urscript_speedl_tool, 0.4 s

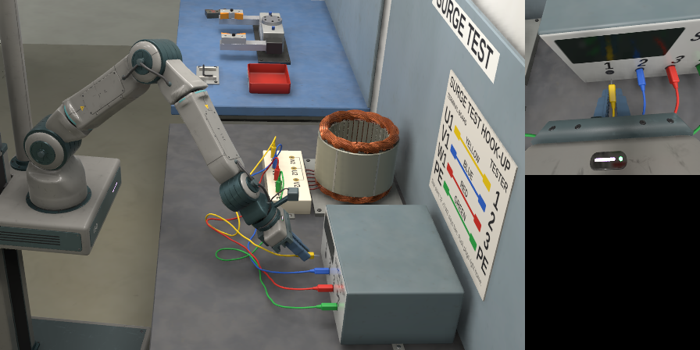R 143 1061 1419, 68 73 4, 6 0 -100, 12. Base. Camera 1115, 2 52 86, 100 -5 0

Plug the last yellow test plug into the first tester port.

speedl(in_tool([-0.001, 0.000, 0.004, 0.00, 0.00, 0.00]), a=5)
rq_move(255)
set_base([0.000, 0.000, 0.000])
